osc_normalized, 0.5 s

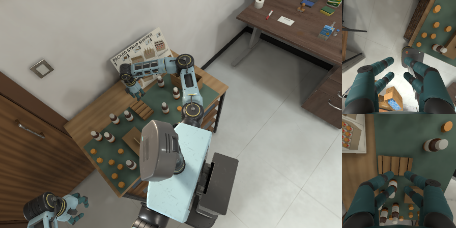R 472 -364 195, -1 0 -100, -95 31 1, 20, tips 19 -18 131, 19 18 131, -19 18 131, -19 -18 131. L 386 274 329, 0 0 -100, 0 -100 0, 20, tips 19 18 131, 19 -18 131, -19 -18 131, -19 18 131. Base. Camera -62 119 1148, 27 -39 -88, -92 -36 -12

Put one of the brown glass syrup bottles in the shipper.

[0.501, 0.539, -0.070, 0.000, 0.000, 0.000, 0.65, 0.000, 0.000, 0.000, 0.000, 0.000, 0.000, 0.000, 0.000, 0.000, 0.000, 0.000, 0.000, 0.000, 0.002, 0.000, 0.000, 0.000, 0.000, 0.65, 0.000, 0.000, 0.000, 0.000, 0.000, 0.000, 0.000, 0.000, 0.000, 0.000, 0.000, 0.000, 0.000, 0.000, 0.000]
